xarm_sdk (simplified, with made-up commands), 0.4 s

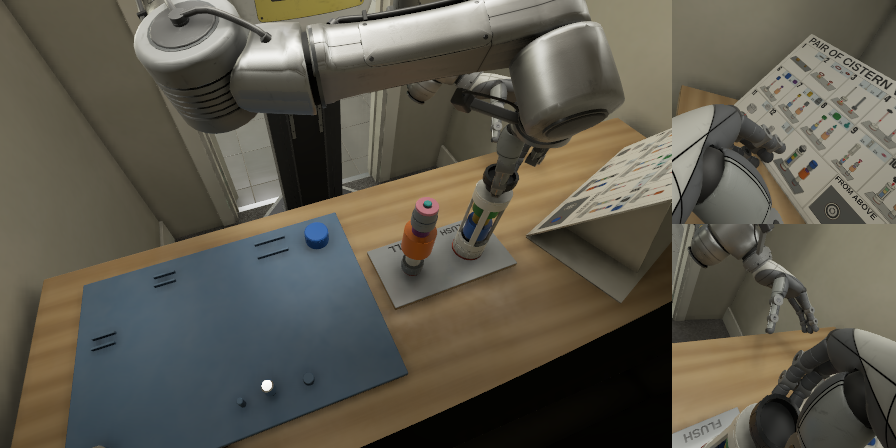R 558 167 213, 0 -2 -100, -60 80 -2, 43, tips 13 19 134, 26 79 135, 7 78 135, -11 45 61. L 400 362 133, 89 -6 -46, -7 -100 0, 104, tips 9 10 133, 25 -112 135, 6 -113 135, -11 -113 131. Base. Camera 845 -192 600, -59 18 -79, 33 94 -3
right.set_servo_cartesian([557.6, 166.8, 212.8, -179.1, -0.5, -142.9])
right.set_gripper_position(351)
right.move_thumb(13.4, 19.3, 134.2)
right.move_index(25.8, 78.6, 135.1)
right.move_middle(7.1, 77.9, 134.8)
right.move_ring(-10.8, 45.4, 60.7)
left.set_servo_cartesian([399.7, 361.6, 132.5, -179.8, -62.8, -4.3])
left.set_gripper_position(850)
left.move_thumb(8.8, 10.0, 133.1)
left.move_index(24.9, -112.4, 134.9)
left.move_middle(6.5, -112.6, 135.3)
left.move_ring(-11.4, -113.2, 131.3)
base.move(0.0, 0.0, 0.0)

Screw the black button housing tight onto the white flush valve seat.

right.set_servo_cartesian([555.7, 165.5, 212.8, -179.9, 0.1, -188.6])
right.set_gripper_position(228)
right.move_thumb(14.4, 34.3, 132.2)
right.move_index(24.9, 71.5, 133.9)
right.move_middle(7.0, 71.6, 133.0)
right.move_ring(-10.8, 45.5, 60.4)
left.set_servo_cartesian([399.2, 361.8, 132.7, -179.9, -62.7, -4.2])
left.move_index(24.9, -112.5, 134.8)
base.move(-0.1, 0.1, 0.0)
